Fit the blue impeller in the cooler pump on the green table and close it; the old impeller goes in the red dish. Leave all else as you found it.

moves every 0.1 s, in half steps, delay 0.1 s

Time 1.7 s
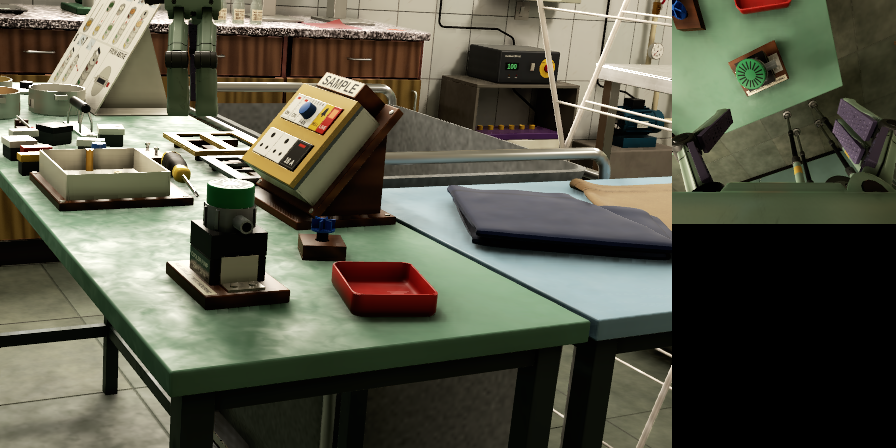C515 R470540509506600496507496400120e386509540

hold
R510498500501500496500
R524496498501500488500
R544494496501500478500
R558492494503502470500e511520511
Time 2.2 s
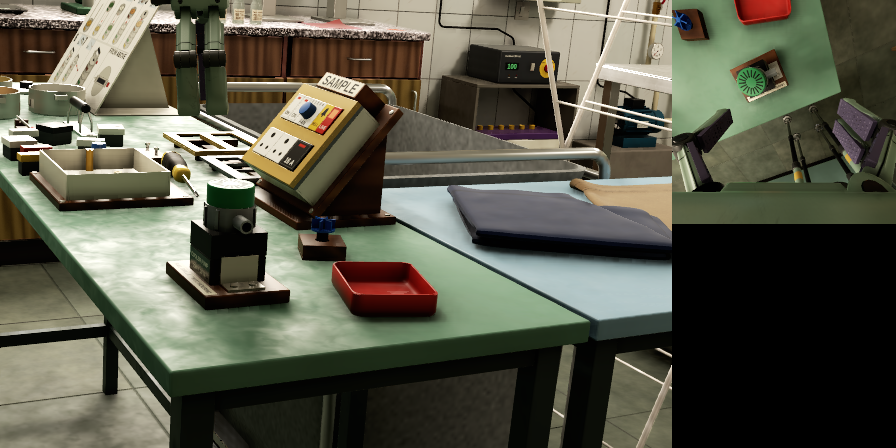C515 R474540509512599497507496400120e387510540

R566490493504502465500e525542524
R570492493502502464500e526546525
R572494492502502464500
R572494492504502462500
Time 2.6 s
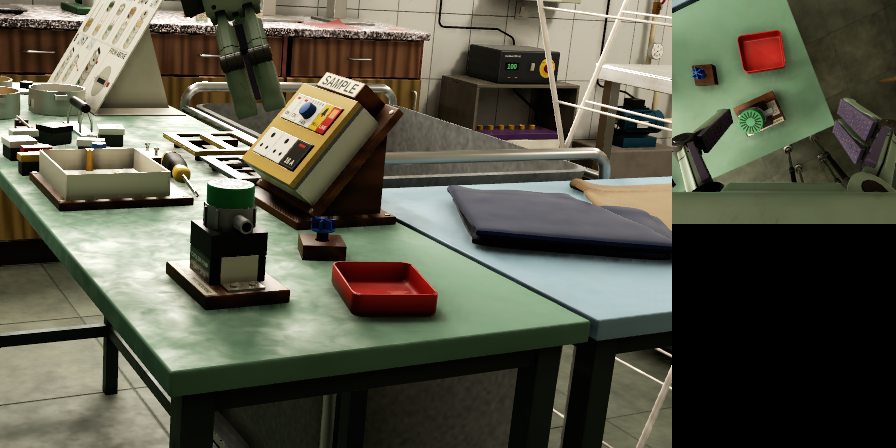C515 R490538507539592499504497400120e392517545

R572496492504502462500
R570498493504502462500
R568500494504502462500
R562502495503500467500
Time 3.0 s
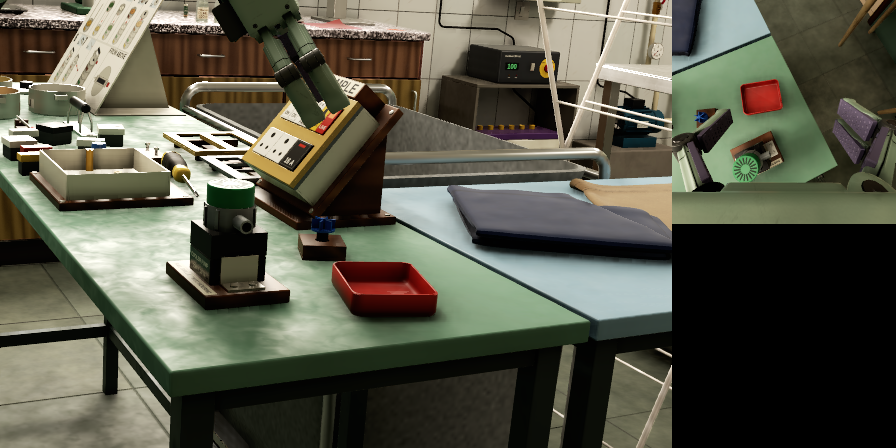C515 R505537505562578500502499400120e394523547

R555502494502500471500
R544502496501502476500
R528502496501502483500
R518502499501500488500
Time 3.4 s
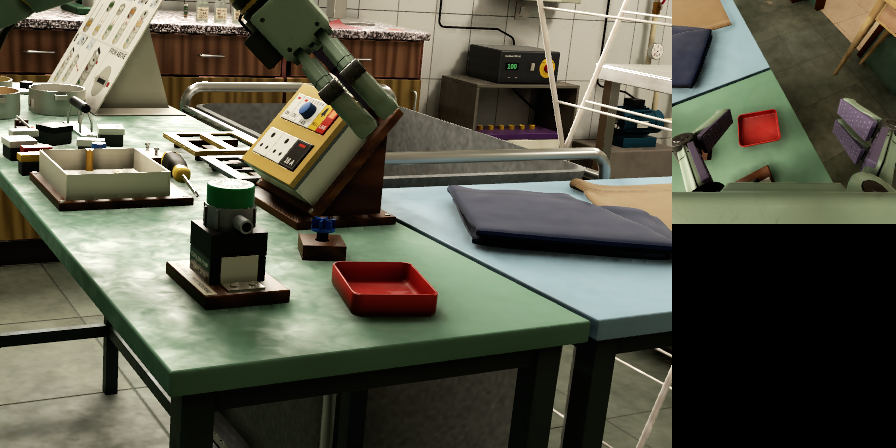C515 R515537504575566501501499400120e396527548

R510502500502500494500
hold
hold
hold
R500500500 B499502500
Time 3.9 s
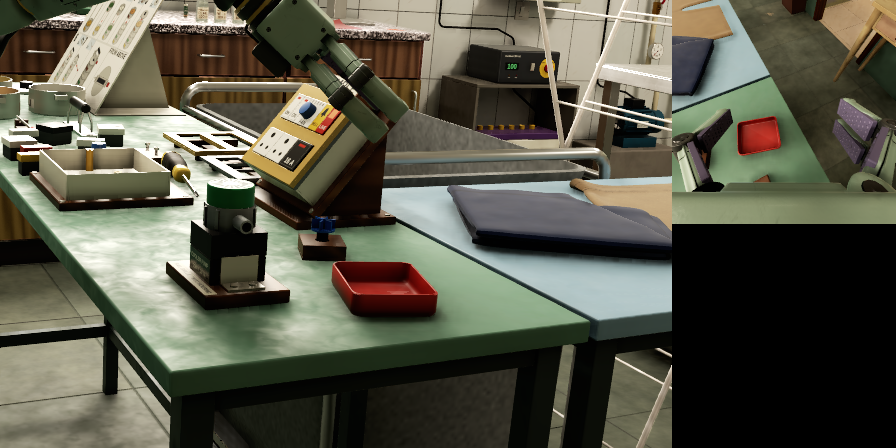C515 R516538504577564501501500400120e396528548

B498506500
B495512499
B493518498
B491524498
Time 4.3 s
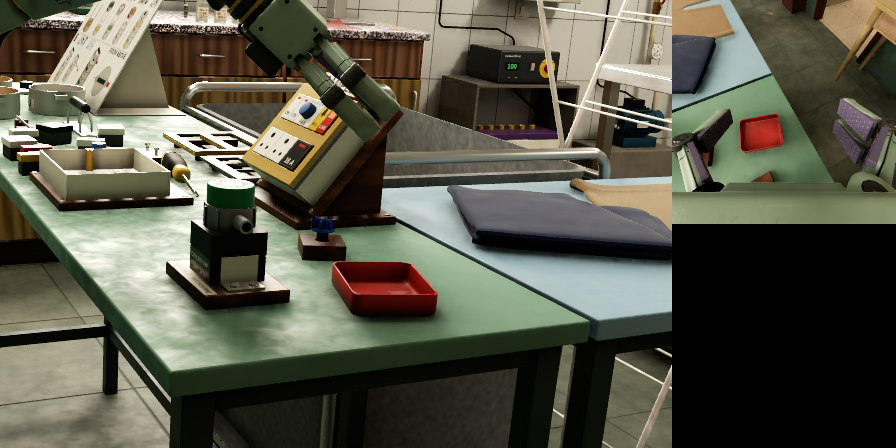C515 R513538507577564501501500400120e393528551

B489528498
B487533497
B486536497
B485538497
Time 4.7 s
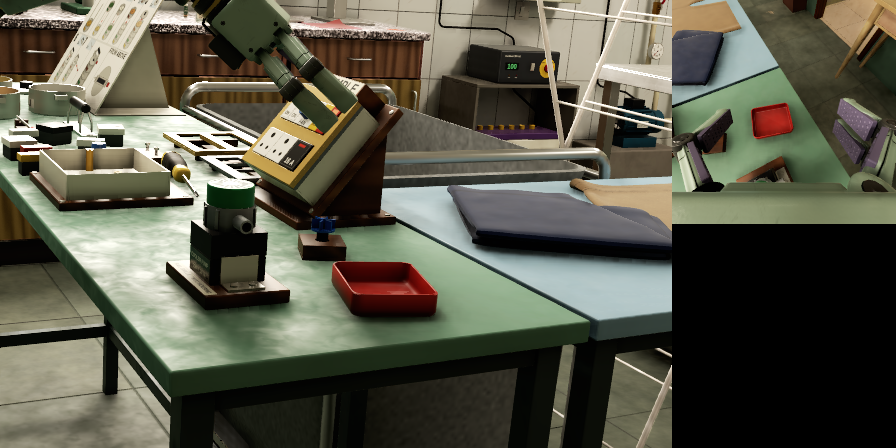C515 R504538514577564500500500400120e386528558

B484540497
B484541497
B484542497
B484541496
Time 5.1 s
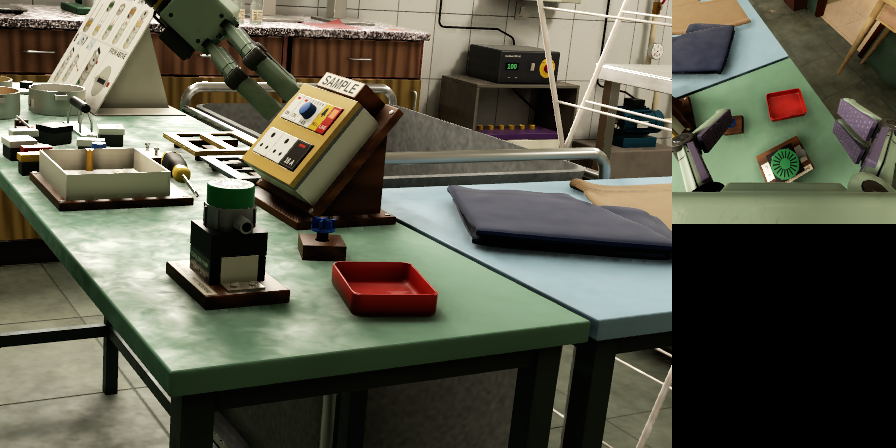C515 R490538525577564500499500400120e373528570

B484539496
B486536497
B487532498
B489528498
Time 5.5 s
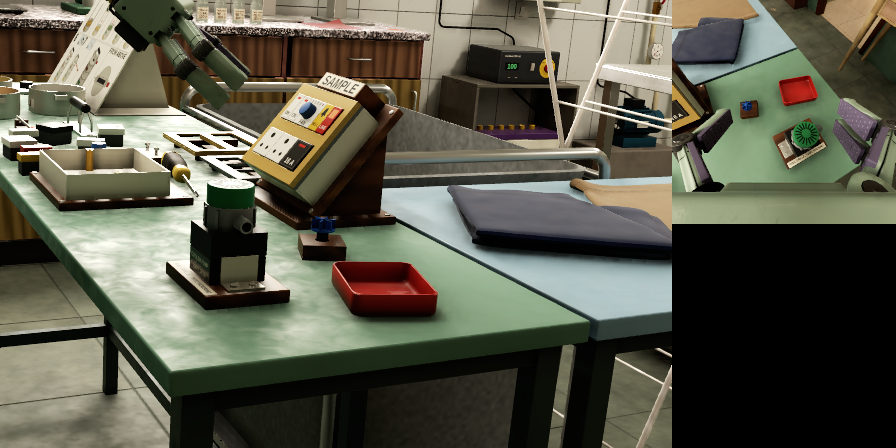C515 R477538535577564499498500400120e360528581

B491524498
B493519498
B495513499
B497507500
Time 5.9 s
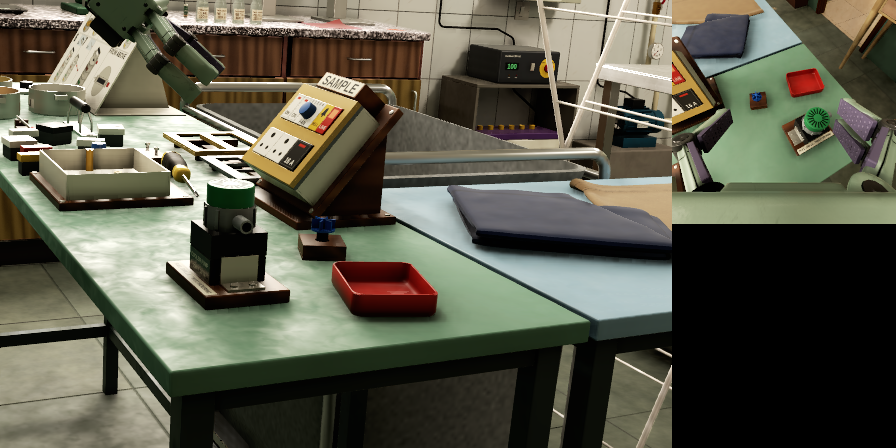C515 R469538541577564498498500400120e351528590

hold
hold
hold
hold
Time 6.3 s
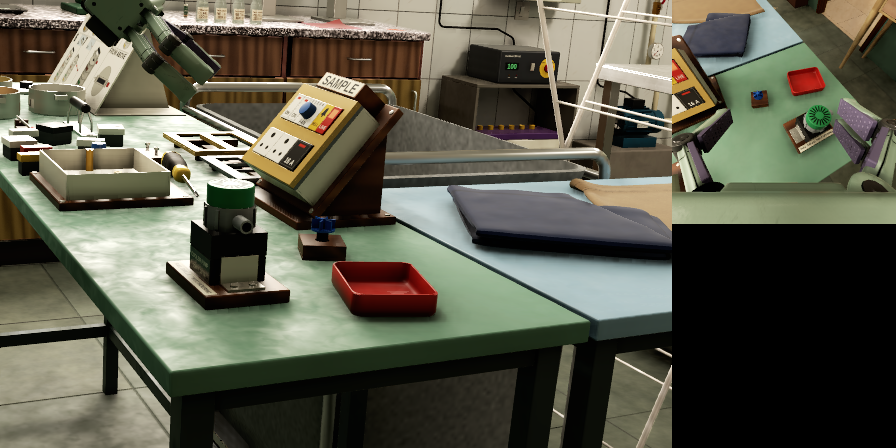C515 R469538542577564498498500400120e351528590

hold
R506506485500504500460
R512514469500506497460
R518522454500510497460
R522526445501512496500
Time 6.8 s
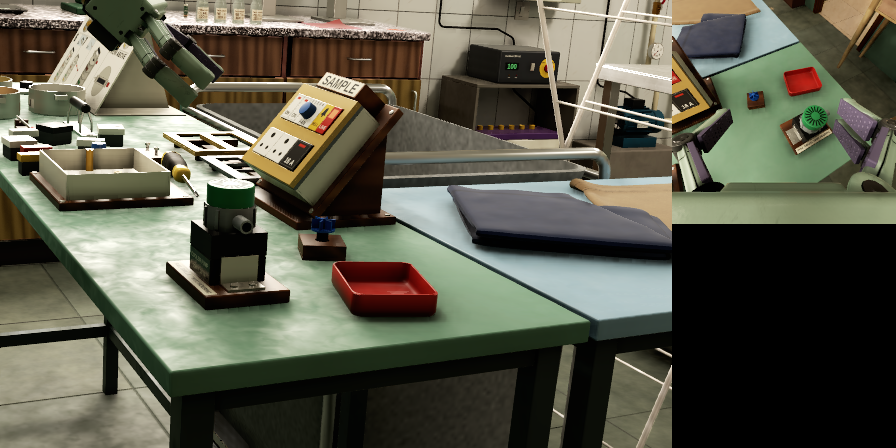C515 R470539538577564497495500400120e353528590

R522528445499512494500
R518526454498510496460
R513522468498508499461
R509520477500506497500
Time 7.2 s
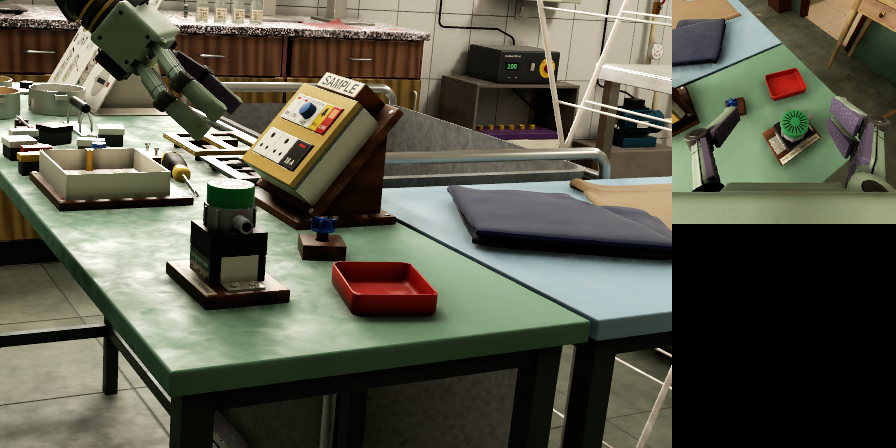C515 R475545526578562489487500401098e361530590

R505516486
R502510494500502500500
hold
hold
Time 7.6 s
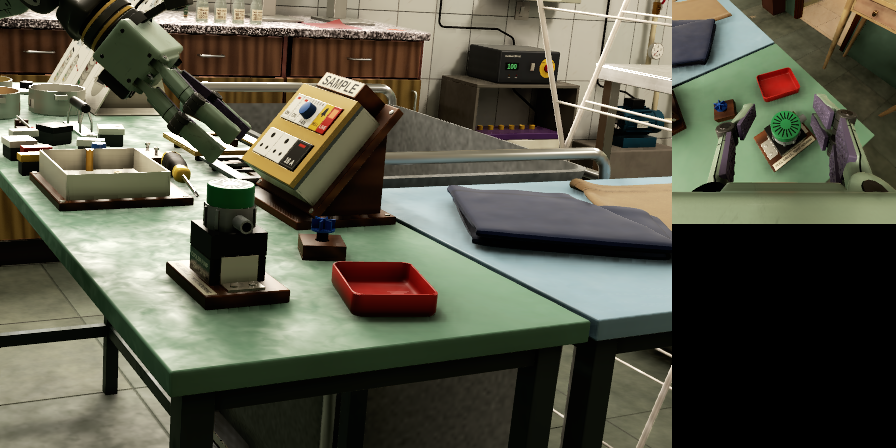C515 R476548524578561488484500401072e362532590

hold
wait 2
R502520497
R503538495
R505544496
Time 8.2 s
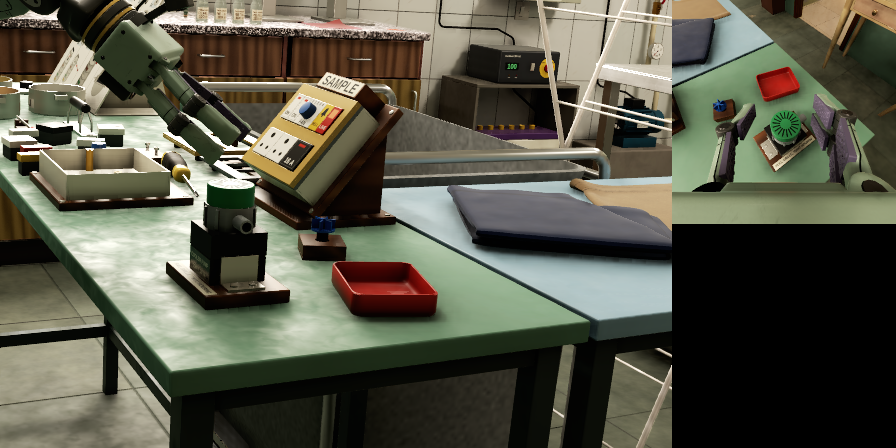C515 R476551523578561487484500401072e363533590

R501540498
R498530499
R499516502
hold
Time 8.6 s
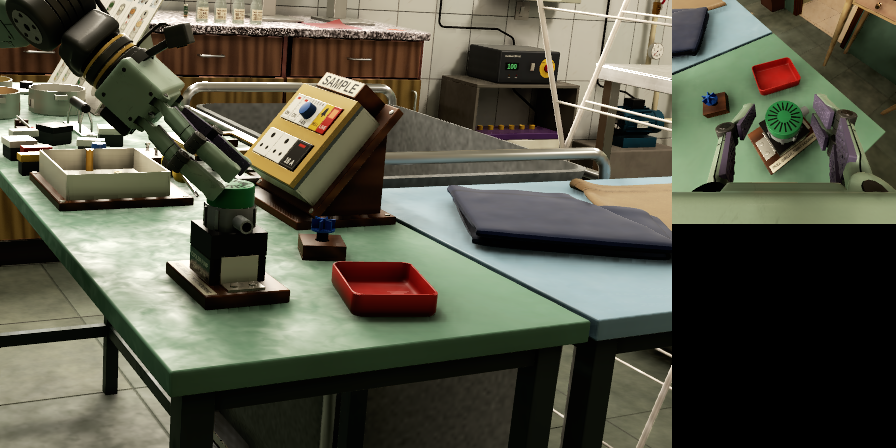C515 R477558523578561487484500401072e363536591

hold
hold
R501500498500500500469
hold
R500500500
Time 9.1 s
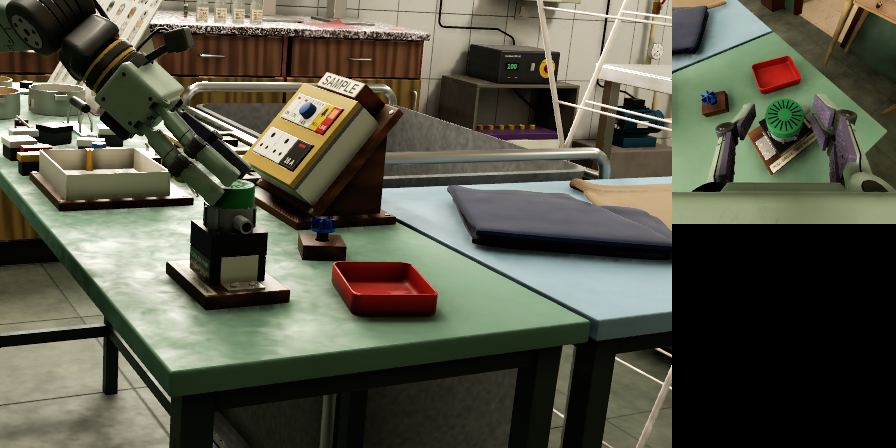C515 R477559523578561487484500401069e363537591

hold
hold
hold
hold
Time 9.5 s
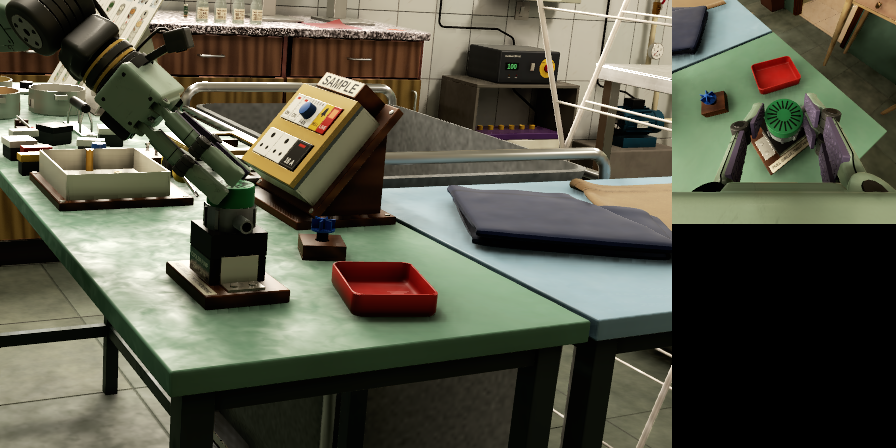C515 R477559523578561487484500401050e363537591

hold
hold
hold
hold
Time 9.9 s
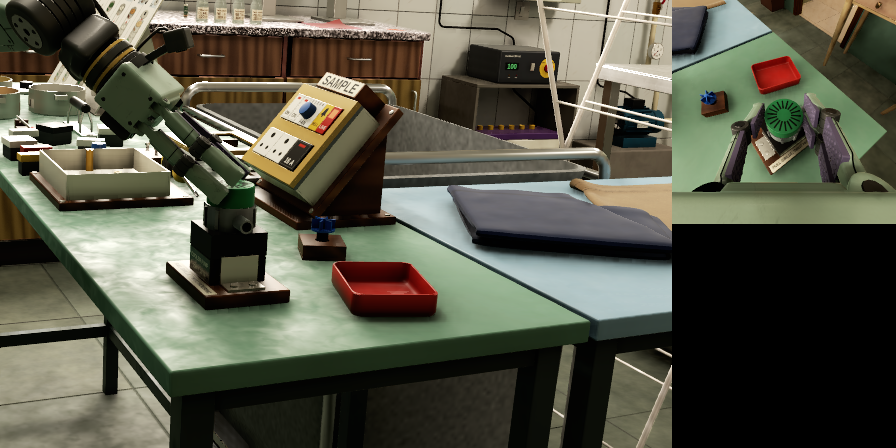C515 R477559523578561487484500401049e363537591

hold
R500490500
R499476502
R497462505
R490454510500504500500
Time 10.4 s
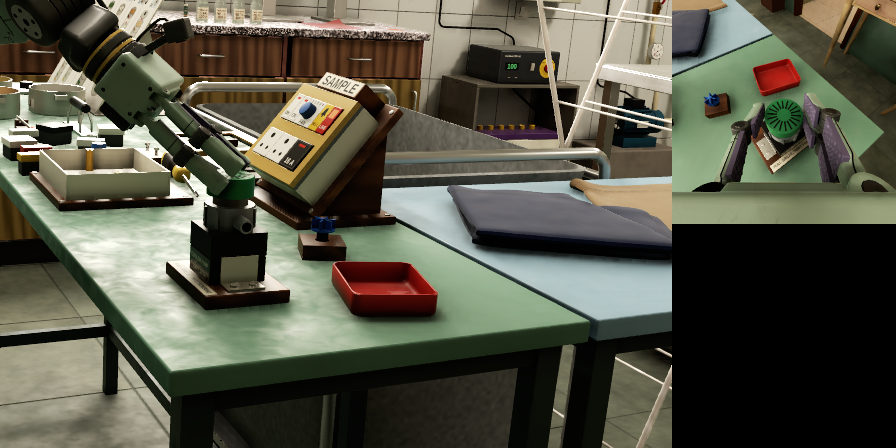C515 R476556523578561487484500401049e363536591

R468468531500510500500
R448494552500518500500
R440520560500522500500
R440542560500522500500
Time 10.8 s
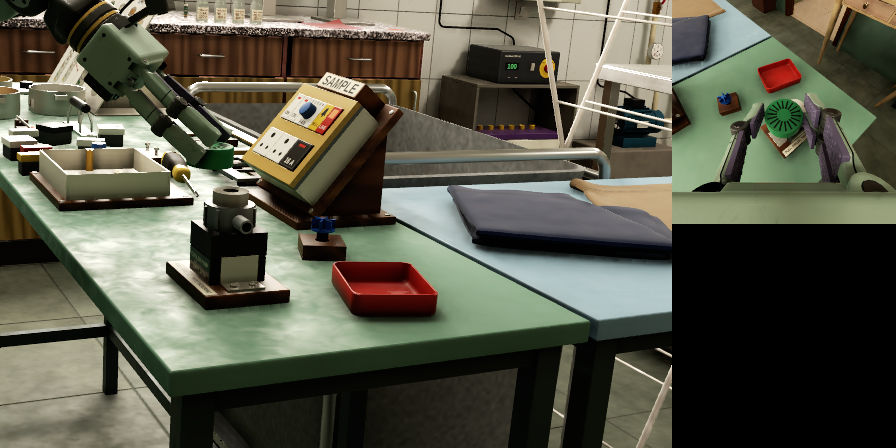C515 R467552533576561479473500404050e348542593

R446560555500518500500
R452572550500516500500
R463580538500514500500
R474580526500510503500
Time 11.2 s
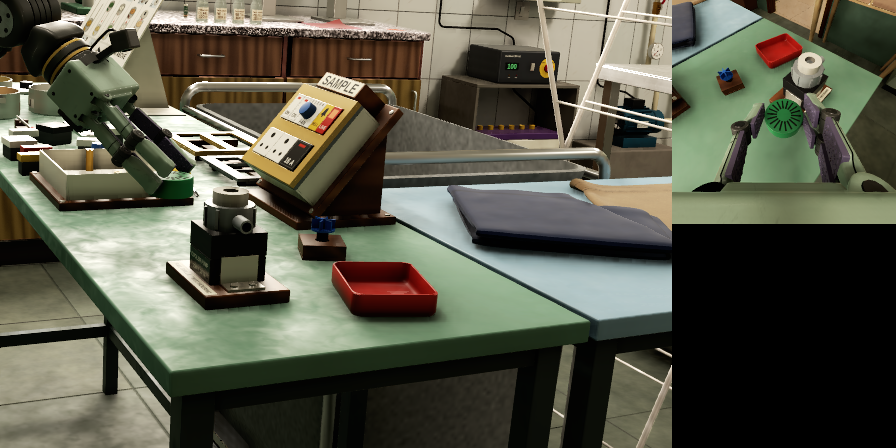C515 R456567544574560469461500408049e332562592

R485572514500504503500
R491564509502502501500
R495546504
R499530502
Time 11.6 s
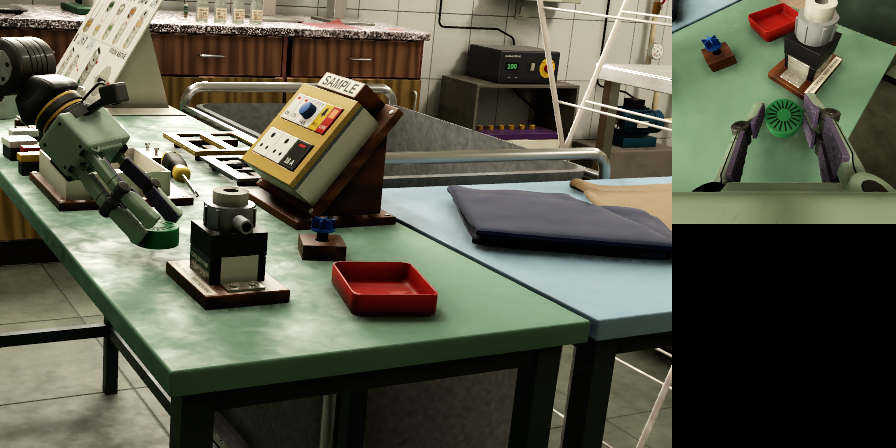C515 R454580546573561467459500409049e327571589

R500520500
R500512500
hold
R500504500
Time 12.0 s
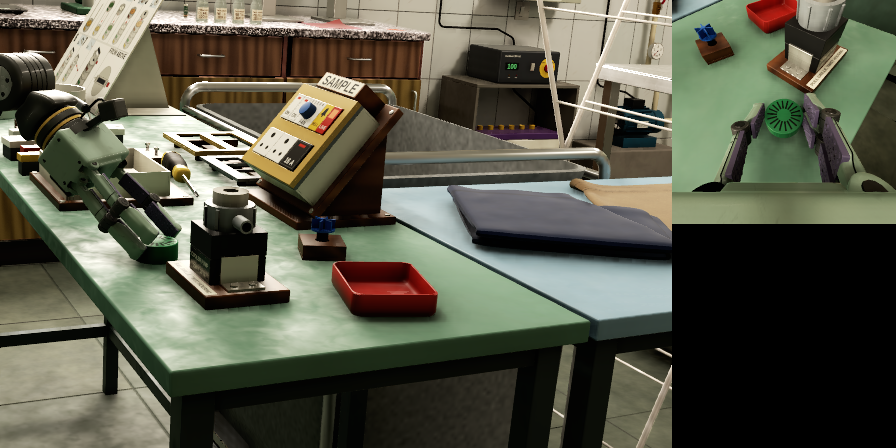C515 R454583546573561467459500409049e326573588

hold
hold
R500500500500500500500
hold
hold
hold
R500500500500500500512
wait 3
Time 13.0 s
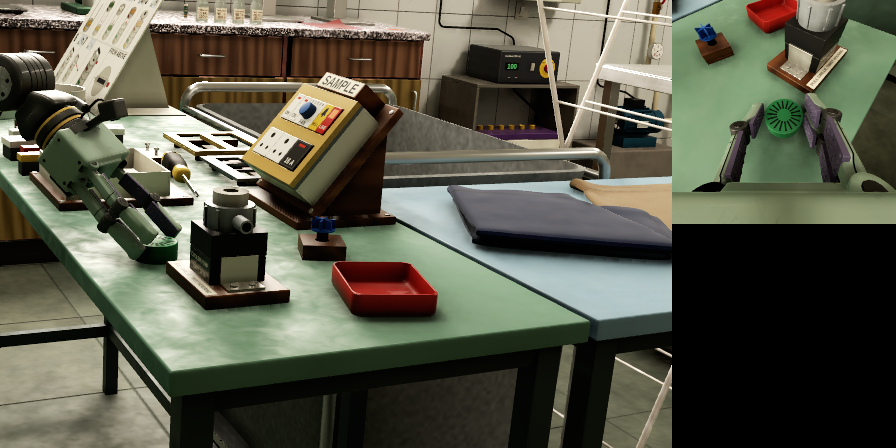C515 R454583546573561467459500409054e326573588

hold
hold
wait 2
R501482498500500500511
R502464497500502500500
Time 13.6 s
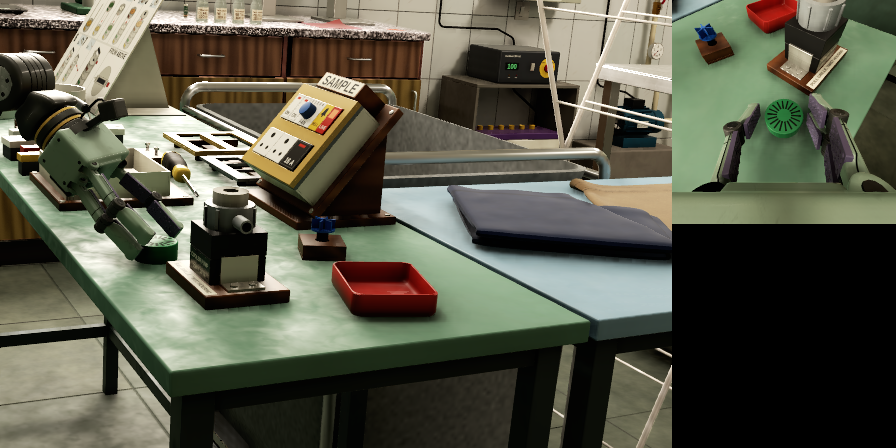C515 R454581546573560467459500409061e327572589

R515450486500512500500
R530444472500524500500
R539452466500530500500
R541460463500532500500
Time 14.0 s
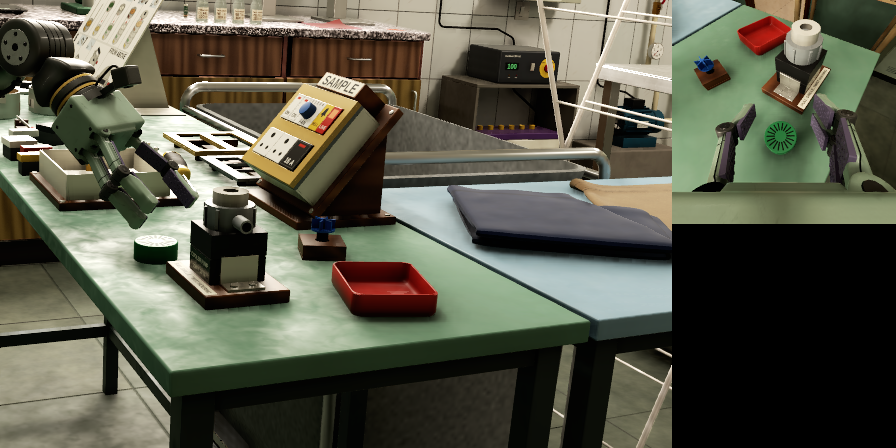C515 R458571542568561459448500414072e334567591

R541464463500534500500
R541466460500534500500
R539470462500534500500
R542470461500534500500
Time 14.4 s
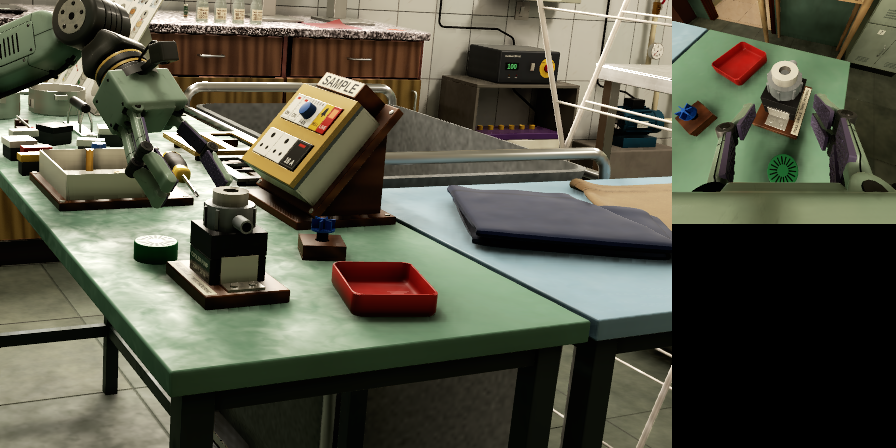C515 R468563533553561442426500433072e357563593

R541474463498532499500
R536480467498530499500
R529498474500524500500
R521516481500516500500
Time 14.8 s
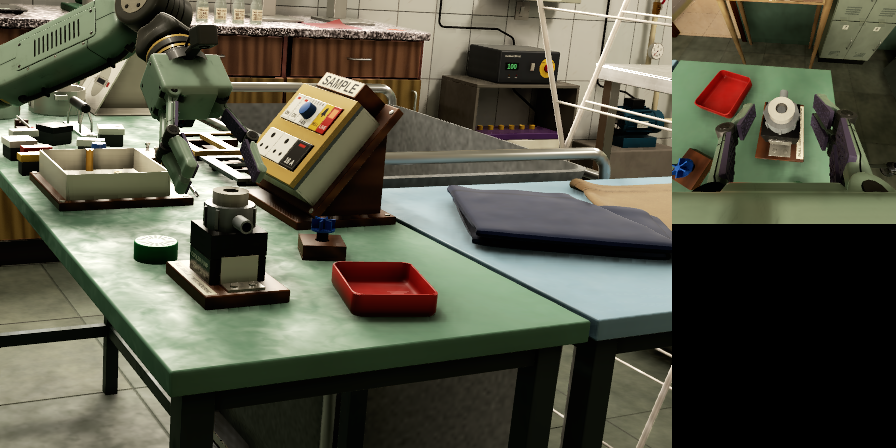C515 R476559525539561431413500451072e374561590

R511528491501508498500
R504532498
R500524500500500500500
R500516500
